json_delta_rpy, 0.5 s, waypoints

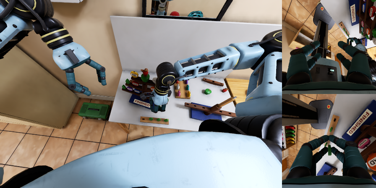R 279 -136 185, -18 11 -98, 98 -1 -19, 0, tips 19 -7 130, 19 6 130, -19 11 131, -19 -9 131. L 343 98 389, -37 -21 -90, 48 -88 0, 43, tips 19 29 131, 19 -30 131, -19 -30 131, -19 29 131. Base. Head -14 60. Camera 119 -16 660, 48 -12 -87, -24 -97 0

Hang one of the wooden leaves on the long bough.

{"right": {"position": {"x": 3.6, "y": -123.4, "z": 25.4}, "rotation": {"roll": 6.3, "pitch": -0.4, "yaw": 6.3}, "thumb": {"thumb_x": 0.0, "thumb_y": 1.1, "thumb_z": -0.1}, "index": {"index_x": 0.0, "index_y": -2.5, "index_z": -1.3}, "middle": {"middle_x": 0.0, "middle_y": -5.8, "middle_z": -2.3}, "ring": {"ring_x": 0.0, "ring_y": 5.8, "ring_z": -2.4}}, "left": {"position": {"x": -0.3, "y": -1.3, "z": 0.5}, "rotation": {"roll": 0.1, "pitch": 0.0, "yaw": 0.0}, "index": {"index_x": 0.0, "index_y": 0.0, "index_z": -0.1}, "middle": {"middle_x": 0.0, "middle_y": 0.5, "middle_z": 0.4}, "ring": {"ring_x": 0.0, "ring_y": -0.3, "ring_z": 0.0}}}
